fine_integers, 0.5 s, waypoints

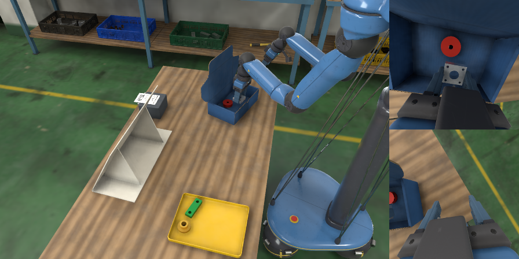R 502 -251 122, 42 -4 -91, -8 -100 0, 69. L 522 5 64, 10 -1 -99, -9 -100 0, 47. Base. Camera 28 1171 1027, 40 -61 -69, -85 -52 -4
50185,-25081,12151,30463,-1247,6770,6944,52207,519,6412,31288,-1426,1638,4730,0,0,0

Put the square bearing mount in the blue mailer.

50183,-25013,12160,30499,-1149,6726,6944,52217,556,2217,31290,-1244,1752,6130,3,12,2
